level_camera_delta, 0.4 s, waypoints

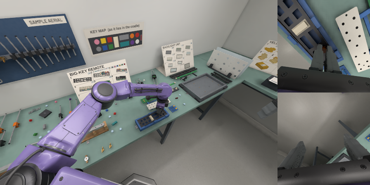R 537 350 206, 0 100 0, -97 0 24, 94. L 144 616 418, 0 100 0, 29 0 96, 10. Base. Head 14 46. Camera 1514, 0 72 70, 100 0 0

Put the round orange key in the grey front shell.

R500500500 L500507500500500500497 B500500500
